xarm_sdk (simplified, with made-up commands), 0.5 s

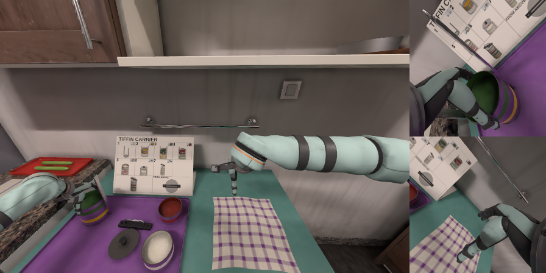R 526 -71 245, 0 0 -100, 100 0 0, 81, tips 13 -10 103, 18 89 104, 3 90 105. L 545 499 97, 1 1 -100, -100 -5 -1, 81, tips 12 14 101, 18 -96 100, 3 -95 101. Base. Camera 169 5 579, 90 4 -43, 4 -100 -1
right.set_servo_cartesian([525.9, -71.1, 245.3, -179.9, 0.1, 90.0])
right.set_gripper_position(850)
right.move_thumb(12.6, -10.3, 103.3)
right.move_index(17.8, 89.0, 104.3)
right.move_middle(3.4, 89.6, 105.3)
left.set_servo_cartesian([544.8, 498.9, 96.8, -179.6, 0.8, -86.9])
left.set_gripper_position(850)
left.move_thumb(12.4, 14.4, 100.8)
left.move_index(18.1, -95.6, 99.7)
left.move_middle(3.4, -94.9, 101.3)
base.move(0.0, 0.0, 0.0)

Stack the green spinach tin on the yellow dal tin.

right.set_servo_cartesian([526.0, -71.0, 245.4, -179.9, 0.1, 90.0])
left.set_servo_cartesian([532.9, 496.3, 132.5, -179.7, 0.8, -86.9])
left.move_thumb(12.3, 20.6, 97.9)
left.move_index(18.2, -101.9, 95.9)
left.move_middle(3.4, -100.3, 98.4)
base.move(0.0, 0.1, 0.0)
